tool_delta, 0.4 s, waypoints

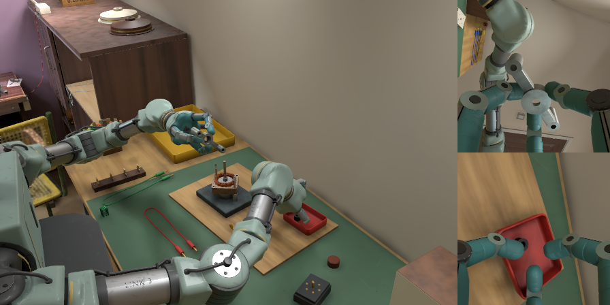R 160 743 963, 35 76 55, 94 -28 -20, 24, tips 0 -20 132, 17 10 133, -17 10 133. L -76 516 947, 59 -9 -81, 56 -67 48, 24, tips 0 22 146, 16 -9 146, -18 -9 145. Base. Camera 804, -2 51 86, 100 4 0

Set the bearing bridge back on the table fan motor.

R450451444519454516501t500500500i500500500m500501499 L500500500500500500485t500469481i474520481m526523479 B500500500
